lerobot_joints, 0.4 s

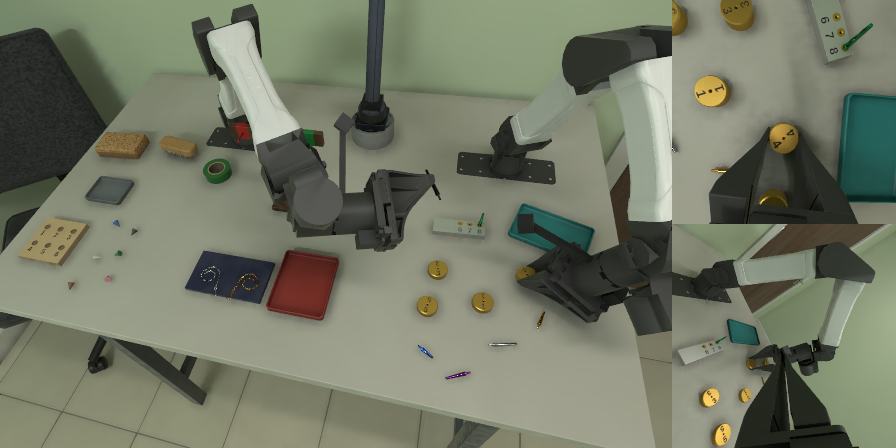R joints 39 34 83 4 20 82, 328 144 218, -37 91 -17, 27 28 92, 4. L joints -23 27 103 67 75 40, 331 336 18, -16 -34 -93, -90 43 0, 34. Camera 752 154 671, -57 -21 -80, -24 97 -8
{"right_j1.pos": 39.2, "right_j2.pos": 33.9, "right_j3.pos": 82.6, "right_j4.pos": 3.5, "right_j5.pos": 19.5, "right_j6.pos": 82.2, "right_grip.pos": 5, "left_j1.pos": -22.5, "left_j2.pos": 26.6, "left_j3.pos": 103.4, "left_j4.pos": 66.9, "left_j5.pos": 75.3, "left_j6.pos": 39.9, "left_grip.pos": 45}

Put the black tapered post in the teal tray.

{"right_j1.pos": 39.2, "right_j2.pos": 33.9, "right_j3.pos": 82.6, "right_j4.pos": 3.5, "right_j5.pos": 19.5, "right_j6.pos": 82.2, "right_grip.pos": 0, "left_j1.pos": -22.6, "left_j2.pos": 27.4, "left_j3.pos": 103.5, "left_j4.pos": 66.9, "left_j5.pos": 75.4, "left_j6.pos": 39.7, "left_grip.pos": 69}
